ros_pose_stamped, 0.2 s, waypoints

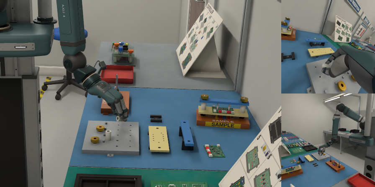R 340 441 52, -7 39 -92, 84 52 16, 4, tips 15 34 124, 15 62 125, 7 44 67. Base. Camera 1737 320 679, -93 12 -36, 11 99 4
pose: {position: {x: 0.3398, y: 0.4411, z: 0.0521}, orientation: {x: -0.462, y: -0.864, z: -0.158, w: 0.125}}
gripper: {position: 0.0040}
thumb: {thumb_x: 0.0151, thumb_y: 0.0339, thumb_z: 0.1239}
index: {index_x: 0.0154, index_y: 0.0620, index_z: 0.1247}
middle: {middle_x: 0.0066, middle_y: 0.0437, middle_z: 0.0668}
base: {forward: 0.0000, left: 0.0000, turn_left: 0.000}

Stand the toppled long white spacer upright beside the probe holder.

pose: {position: {x: 0.3391, y: 0.4422, z: 0.0526}, orientation: {x: -0.420, y: -0.891, z: -0.149, w: 0.086}}
gripper: {position: 0.0000}
thumb: {thumb_x: 0.0153, thumb_y: 0.0375, thumb_z: 0.1229}
index: {index_x: 0.0156, index_y: 0.0585, index_z: 0.1236}
middle: {middle_x: 0.0065, middle_y: 0.0436, middle_z: 0.0671}
